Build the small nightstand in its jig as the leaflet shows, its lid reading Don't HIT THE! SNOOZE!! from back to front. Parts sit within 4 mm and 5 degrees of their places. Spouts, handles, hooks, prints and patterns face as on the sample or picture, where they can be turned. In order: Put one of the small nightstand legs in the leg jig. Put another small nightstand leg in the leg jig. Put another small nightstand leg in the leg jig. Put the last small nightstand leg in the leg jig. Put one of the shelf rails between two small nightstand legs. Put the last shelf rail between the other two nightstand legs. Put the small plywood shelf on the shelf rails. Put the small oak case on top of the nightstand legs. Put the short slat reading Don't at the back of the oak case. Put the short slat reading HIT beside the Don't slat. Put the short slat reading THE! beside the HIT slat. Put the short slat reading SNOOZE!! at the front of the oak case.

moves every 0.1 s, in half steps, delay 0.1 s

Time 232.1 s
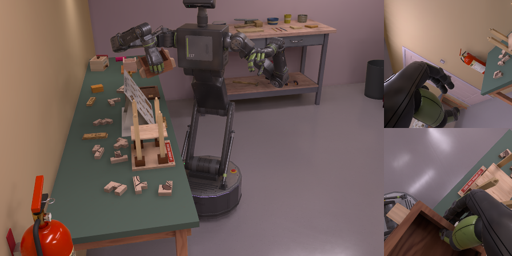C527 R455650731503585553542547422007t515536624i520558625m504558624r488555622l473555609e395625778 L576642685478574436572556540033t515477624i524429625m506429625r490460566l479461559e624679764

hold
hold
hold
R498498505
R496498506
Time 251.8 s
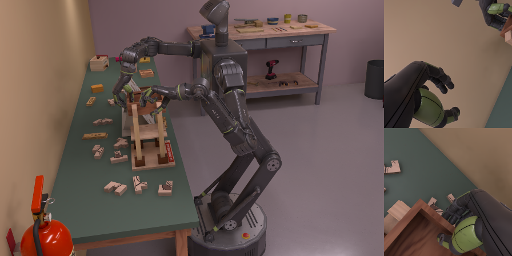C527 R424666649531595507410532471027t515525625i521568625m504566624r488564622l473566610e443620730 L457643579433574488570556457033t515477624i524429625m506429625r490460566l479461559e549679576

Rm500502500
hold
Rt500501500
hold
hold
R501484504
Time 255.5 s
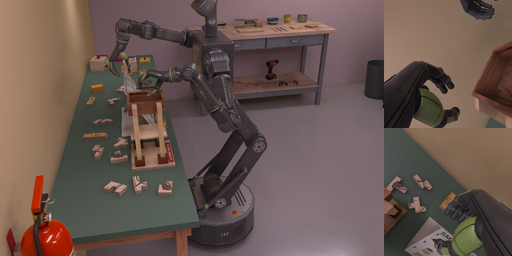C527 R413642699531595507410532471046t515516624i521578625m504577625r487578622l473580610e436608777 L446642629433574488570556457033t515477624i524429625m506429625r490460566l479461559e538679626

R505498497
hold
R502498513498498502500
R501496537493494503500
R501496561489490506500
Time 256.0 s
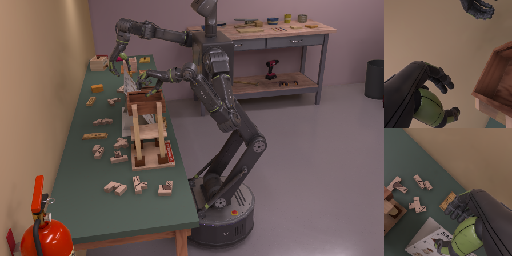C527 R413643700531595507410531470046t515516624i521578625m504577625r487578622l473580610e435609781 L446643628433574488570556457033t515477624i524429625m506429625r490460566l479461559e538679626

R503498584484484509500
R505498596482480511500
R505496605479478513500
R505496609479478513500e518532637
R504500611482478511500
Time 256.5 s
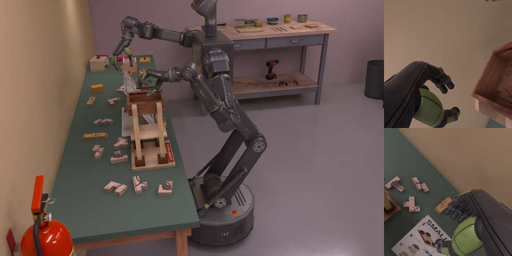C527 R413642724521598495414515451046t515516624i521578625m504577625r487578622l473580610e434617816 L446642629433574488570556457033t515477624i524429625m506429625r490460566l479461559e538679626

R502506610486476510500
R497510609491476506500
R493512606495478503500
R491516606500478502500
R491520606502478502500
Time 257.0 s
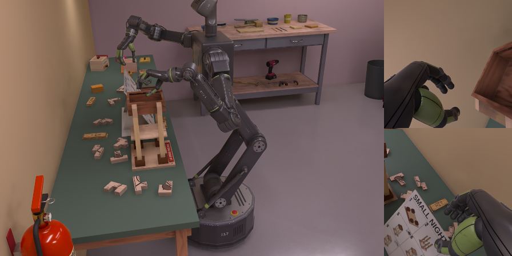C527 R412644750516598488425504434046t515516624i521578625m504577625r487578622l473580610e444626840 L446642629433574488570556457033t515477624i524429625m506429625r490460566l479461559e538679626

R491522604502478502500
R491522604502478502500e553512554
R489520604504478501500e549506545
R489520604504478501500
R490522602504478503500
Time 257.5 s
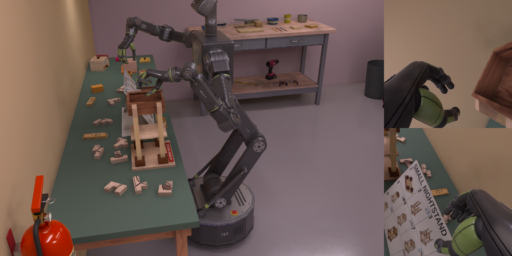C527 R409651779516598493440504420046t515516624i521578625m504577625r487578622l473580610e459631856 L446642629433574488570556457033t515477624i524429625m506429625r490460566l479461559e538679626

R492522602504478503500
R492522602504478503500
R491520604504478503500
R492520602504478503500
R492526600504476503500
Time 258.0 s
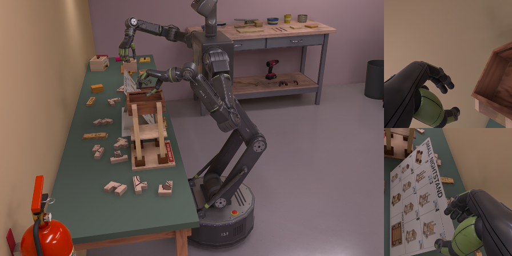C527 R405658810515599499459505409046t515516624i521578625m504577625r487578622l473580610e470633864 L446642629433574488570556457033t515477624i524429625m506429625r490460566l479461559e538679626

R491536594504474503500
R493552584502472502500 L502498500
R498572567500470502500e498512498
R502588547500468502500e493516495
R501598529498468502500e488524490
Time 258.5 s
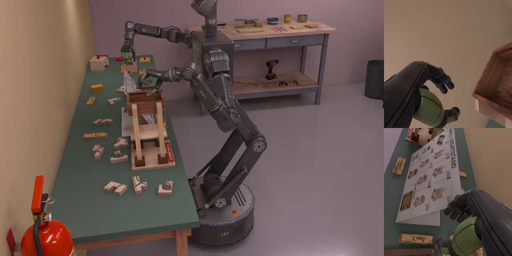C527 R403673833513599503484505401046t515516624i521578625m504577625r487578622l473580610e470636864 L446642629433574488570556457033t515477624i524429625m506429625r490460566l479461559e538678626

R503604517496468501500e482526487
R504602511495470503500e480530484
R504600509495472503500
R506604503496474501500
R505600493498478502500
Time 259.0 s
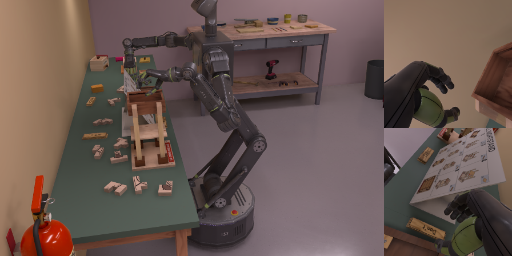C527 R403702837511599501512500401046t515516624i521578625m504577625r487578622l473580610e464646858 L446642629433574488570556457033t515477624i524429625m506429625r490460566l479461559e538679626

R506588481500486502500
R507574473500494502500
R507554473
R504536478
R502516490
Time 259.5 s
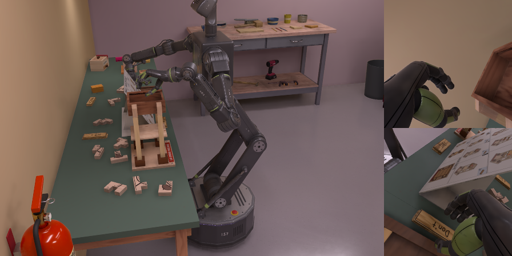C527 R405722831511599501521499402046t515516624i521578625m504577625r487578622l473580610e462653854 L446642629433574488570556457033t515477624i524429625m506429625r490460566l479461559e538679626

hold
hold
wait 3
R502496498
hold
hold
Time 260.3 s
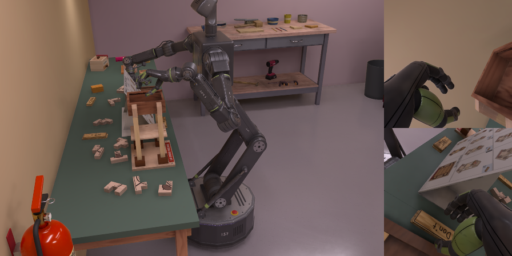C527 R405724830510599501521499402046t515516624i521578625m504577625r487578622l473580610e461654854 L446642629434574488570556457033t515477624i524429625m506429625r490460566l479461559e538679626

R499512492
R497528483
R497536483
R500534488
R501528494
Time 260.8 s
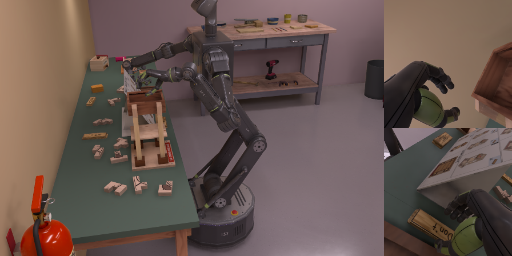C527 R404730827511599501521499402046t515516624i521578625m504577625r487578622l473580610e460657851 L446642629434574488570556457033t515477624i524429625m506429625r490460566l479461559e538679626

R502520498500500500500
R503510496
R503504492t500503500i500497500m500497500r500497500l500497500
R504504491t501505499i500498500m500499500
R504504491t501510499i500496500m500498500e496496499
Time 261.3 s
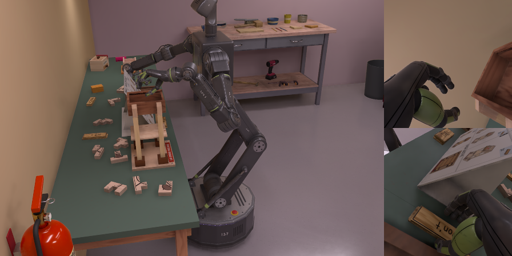C527 R404735825511599501521499402042t515519624i521576625m504575625r488575622l473577610e459660849 L446642629433574488570556457033t515477624i524429625m506429625r490460566l479461559e538679626

R501502494t500499500i500501500m501500500
Rt500502500i500498500m500498500
Rt499496500i500500501m500499500
Rt500503500i500496500m500496500r500495500l500497500
Ri500495500m500496500
Ri500494500m500496501r500495500l500497500
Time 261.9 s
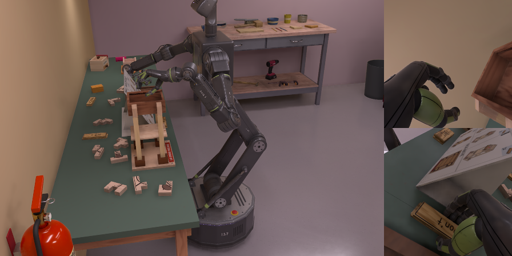C527 R404735825511599501521499402035t515522624i521573625m504572625r488572622l473575610e459659849 L446642629433574488570556457033t515477624i524429625m506429625r490460566l479461559e538679626

Rt500503500i500495500m500496500r500495500l500496500
Rt500500501i500497500m500495500r500495500l500496500
Rt500498500i500500499m500495500r500495500l500496500
Ri500501500m500495500r500495500l500495500
Rt500505499i500497500m500500499l500494500
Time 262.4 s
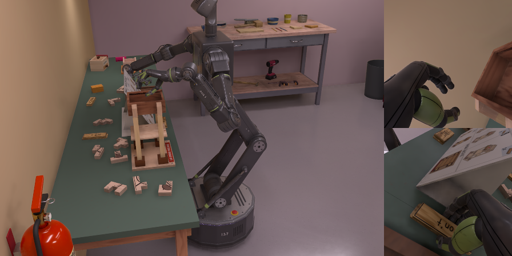C527 R404735825511599501521499402031t515522625i521568625m504566625r488565622l472569610e459659849 L446642629433574488570556457033t515477624i524429625m506429625r490460566l479461559e538679626

Rt500511498i500495499
Rt500515497i500493498m500500499
Rm500498499r500498499
Ri500493499r500497499
hold
Rm500498500
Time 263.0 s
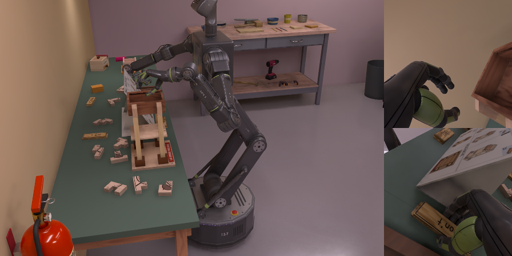C527 R404735825511599501521499402028t516524624i521568626m504566624r487563622l472564610e459659849 L446642629433574488570556457033t515477624i524429625m506429625r490460566l479461559e538679626

hold
R502494500
R503478505
R502458513
R499440526
R497428538
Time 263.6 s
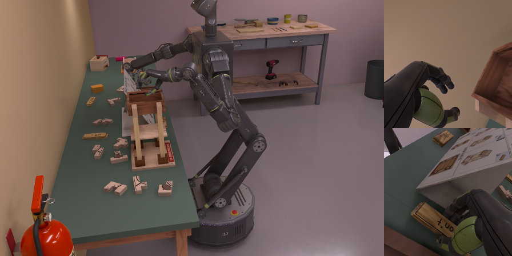C527 R404731826511599501521499402028t516524624i521568626m504566625r487563622l472564610e460657851 L446642629434574488570556457033t515477624i524429625m506429625r490460566l479461559e538679626

R499420549
R504414547502498498500
R513408531503494496500t499511498
R525402511501492496500
R534404494501490496500e526460527
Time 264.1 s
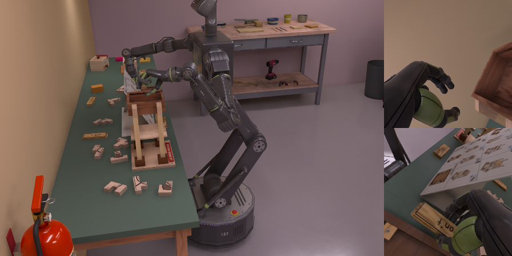C527 R405706837512599503524500403028t516524624i521567626m504566625r487563622l472564610e464646858 L446642629434574488570556457033t515477624i524429625m506429625r490460566l479461559e538679626

R540404483503488496500e526462525
R543406477503488496500e523470520
R541408477501488496500e516474515
R541408477501488494500e510476510
R541408477501488494500e509478508
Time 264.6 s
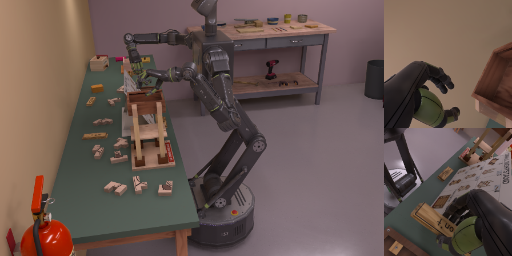C527 R415683833514599506533501406028t515524624i521567626m504566625r487563622l472564610e469638863 L446642629433574488570556457033t515477624i524429625m506429625r490460566l479461559e538679626

R541406477501488496500e505480505
R541410477501488496500e500480502
R536420480501488496500e500468502 Le500500500
R532430481501490496500e504454503 Le498500500
R527442485501494496500e508452501
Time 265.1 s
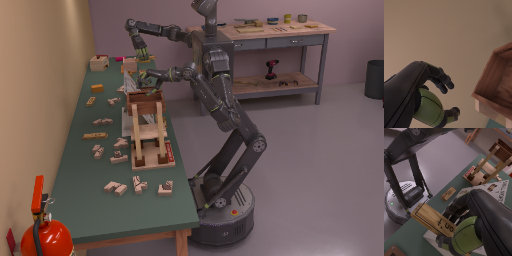C527 R425659827516598509544501410028t515524624i521567626m504566625r487563622l472564610e471632865 L446642629433574488570556457033t515477624i524429625m506429625r490460566l479461559e538679626

R523452488500494498500e508458501
R514468492e506474501
Re498486498
R502498500498500498500
hold
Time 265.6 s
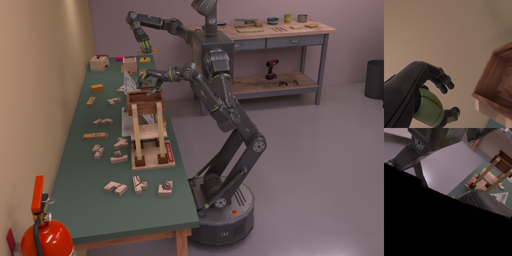C527 R429649825517598511548501412028t515524624i521567626m504566625r487563622l472564610e472622865 L446642629433574488570556457033t515477624i524429625m506429625r490460566l479461559e538679626

hold
B501501504
B502504515
B505507528
B507510541
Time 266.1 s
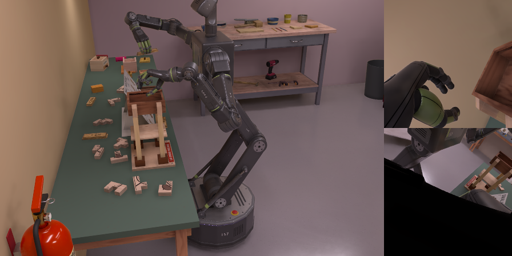C527 R427649821518598510551500414028t515524624i521567626m504566625r487563622l472564610e466622861 L449642626434574486572556459033t515477624i524429625m506429625r490460566l479461559e542679624

B509513552
B510516561
B510517567
B511518571
B512519574
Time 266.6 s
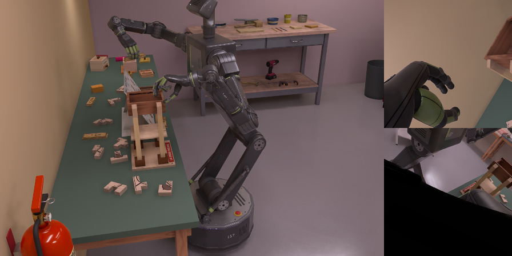C527 R409649787515598514568500427028t515524624i521567626m504566625r487563622l472564610e437622833 L473642602439574472579556475033t515477624i524429625m506429625r490460566l479461559e567679621

B512520574
B511519571
B510517565
B509514558
B507512549
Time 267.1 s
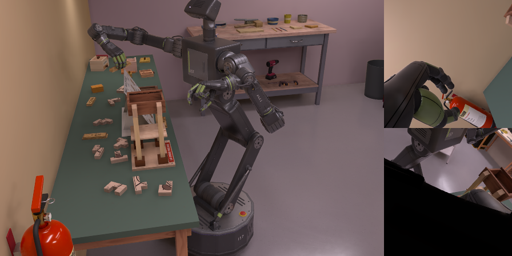C527 R399649742511598518585500448028t515524624i521567626m504566625r487563622l472564610e414622796 L510643580448574457583556497033t515477624i524429625m506429625r490460566l479461559e593679624

R500498506499500502500 B506509537
B504506524
B502503511
hold
hold
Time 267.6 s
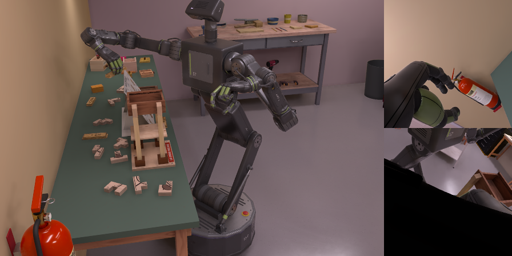C527 R398649725508598519590501457028t515524624i521567626m504566625r487563622l472564610e409622783 L525643575453574452582556506033t515477624i524429625m506429625r490460566l479461559e602679626

Rt498511498m500497499r501497499
hold
hold
hold
hold
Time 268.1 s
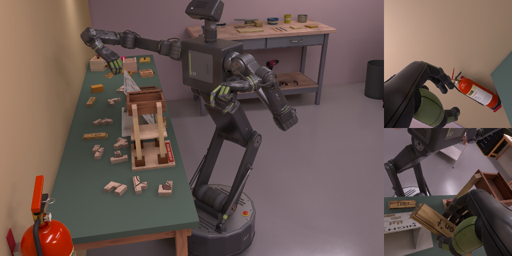C527 R398649726508598518590500456028t514523625i521567626m504566625r488563622l472564610e409622783 L525642576453574451582556505033t515477624i524429625m506429625r490460566l479461559e602679626

Rt500512497
hold
hold
R503496497500498500500
R510494487500490500500
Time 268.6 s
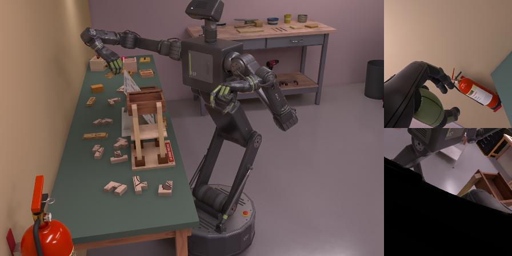C527 R398649725508598518590500457028t514523624i521567626m504566625r488563622l472564610e409622783 L525642576453574451582556505033t515477624i524429625m506429625r490460566l479461559e602679626

R519488471499478501500e489484472
R529482455497466500500e486470457
R542478443497456500500e487458446
R556474434496446501500e487450432
R567470432496438501500e491444422
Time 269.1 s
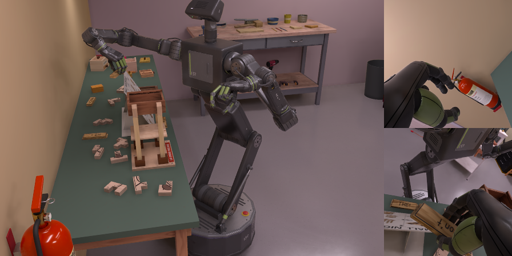C527 R406644712501598518600500491028t514523624i521567626m504566625r488563622l472564610e405614770 L525642576453574451583556505033t515477624i524429625m506429625r490460566l479461559e602679626

R579468432494432500500e497440411
R588470439496428499500e507438412
R595474449494426497500e519430417
R595480463494428497500t501512498i499494498e529426427
R591486479496434496500e539424440
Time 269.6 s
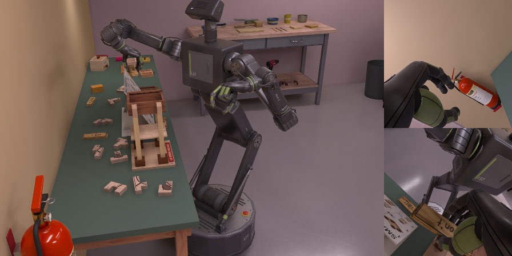C527 R430638696492599512583500555028t515523624i521567626m504566625r488563622l472564610e409595747 L525642575453574452582556506033t515477624i524429625m506429625r490460566l479461559e602679626

R579492490496442496500e543428452
R564496499496454496500e540442467
R544498505497468497500e531460481
R524500505500482497500e520478489
hold
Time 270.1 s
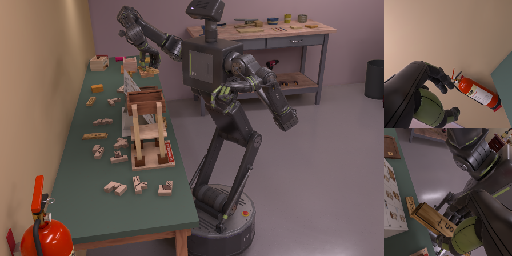C527 R445637695491599507557499582028t515524625i520567625m504566625r488563622l472564610e417582740 L525643575453574452582556506033t515477624i524429625m506429625r490460566l479461559e602679626

R500498503499500499500
hold
hold
hold
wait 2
R500500506
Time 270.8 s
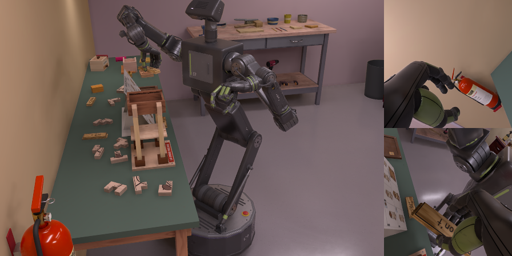C527 R445637695492599507556499583028t515524625i520567625m504566625r488563622l472564610e418581739 L525642575453574452582556506033t515477624i524429625m506429625r490460566l479461559e602679626

hold
hold
hold
B500502498
B501507493
B503514486
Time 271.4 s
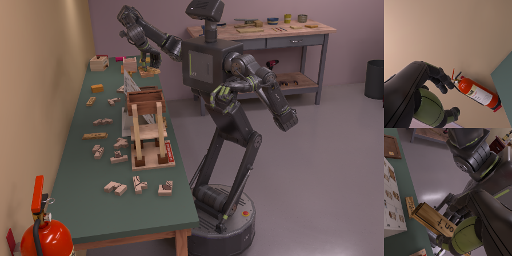C527 R445637695492599507557499582028t515524625i520567625m504566625r488563622l472564610e418581740 L524642575453574452582556505033t515477624i524429625m506429625r490460566l479461559e602679626

B504522478
B505529470
B507535463
B509541458
B510547453
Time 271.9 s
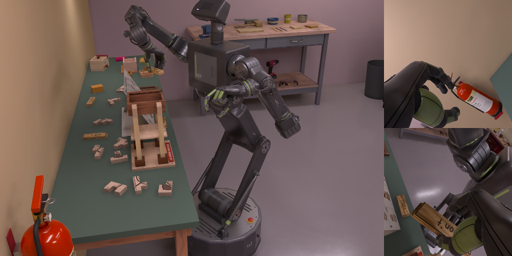C527 R452637692493599507565499576028t515524625i520567625m504566625r488563622l472564610e428581739 L518642564448574457583556496033t515477624i524429625m506429625r490460566l479461559e600679608

B510551448
B511553444
Rt499512498m501497499 B512556441
B513558440
B513559439
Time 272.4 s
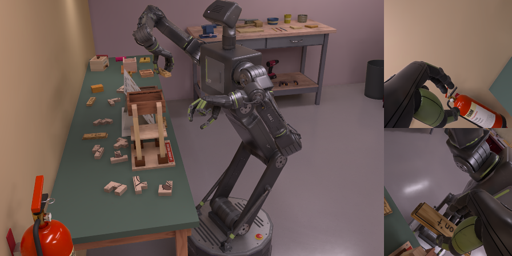C527 R464637682494599509580499560028t515523625i520567625m504566625r488563622l472564610e449581734 L501642543440574469580556479033t515477624i524429625m506429625r490460566l479461559e591679571

B513558440
B513557441
B512555443
B511552446
B510548451
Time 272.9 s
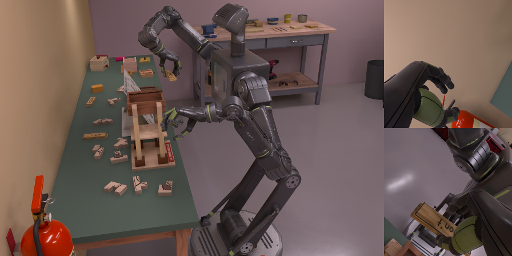C527 R474637667497599510592499539028t515523625i520567625m504566625r488563622l472564610e475582720 L476643524434574485572556460033t515477624i524429625m506429625r490460566l479461559e568679525

B509543455
B507537461
B506532467
B505525475
B503518482
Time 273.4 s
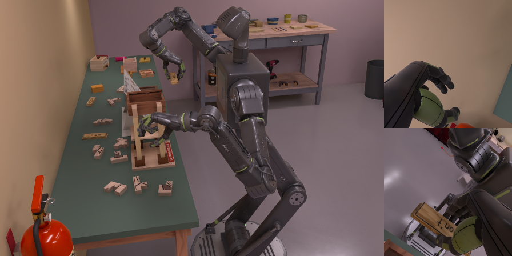C527 R478637659498599510596499527028t515523625i520567625m504566625r488563622l472564610e485582712 L461643516433574493567556451033t515477624i524429625m506429625r490460566l479461559e554679507

B502510489
hold
hold
hold
hold
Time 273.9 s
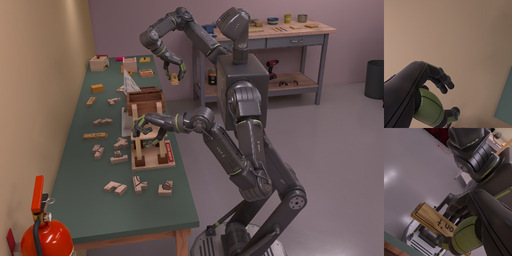C527 R478637658498599510597499524028t515523625i520567625m504566625r488563622l472564610e488582710 L458642516433574495565556449033t515477624i524429625m506429625r490460566l479461559e549679502

hold
hold
hold
Rt499512497i501495499r500498499
hold
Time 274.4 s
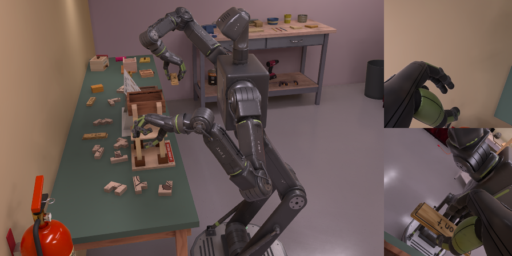C527 R478637657498599510597499524028t515523625i521567625m504566625r488563622l472564610e488581709 L458643515433574495565556449033t515477624i524429625m506429625r490460566l479461559e549679502

hold
R496518504500498500500
R488540505
R478556504e478522496
R472562502500498502500e475524490
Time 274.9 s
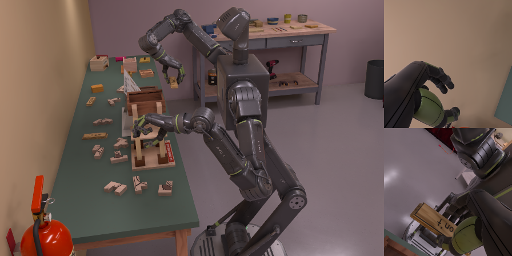C527 R475645658499599510597499525028t515524625i521567625m505566625r488564622l472564610e484585709 L458642515433574495565556449033t515477624i524429625m506429625r490460566l479461559e549679502

R474556500e475524488
R480542499e481520491
R490522501
R500506502
hold
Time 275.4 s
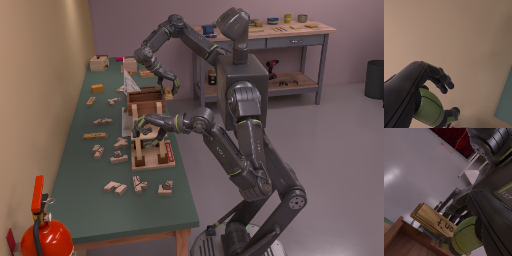C527 R470655657498599510597499526028t515524625i522567625m505566625r488564622l472564610e480589707 L458642515433574495565556449033t515477624i524429625m506429625r490460566l479461559e549679502

Rt501512498
R500498502
R498500504
R496502506500498502500
R493504508502496502500
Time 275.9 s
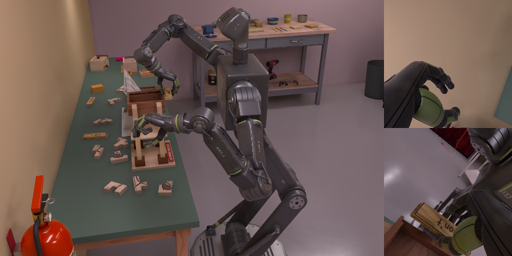C527 R470655658497599510597500526028t516524625i522567625m505566625r488563621l472564610e480589707 L458642515433574495565556449033t515477624i524429625m506429625r490460566l479461559e549679502

R493504508502496502500
R494504504
R494506502500498502500
R496508502
R500508502
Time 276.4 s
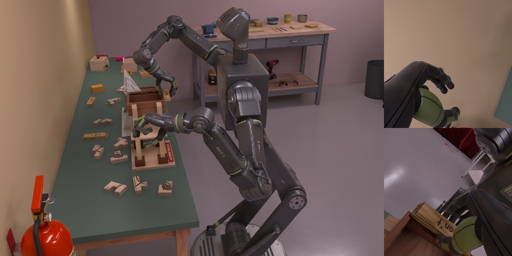C527 R467657658495599511596501529028t516524625i522567625m505566625r488563621l472564610e479591706 L458642515433574495565556449033t515477624i524429625m506429625r490460566l479461559e549679502

R502508502
R502508502
R502498502
hold
hold
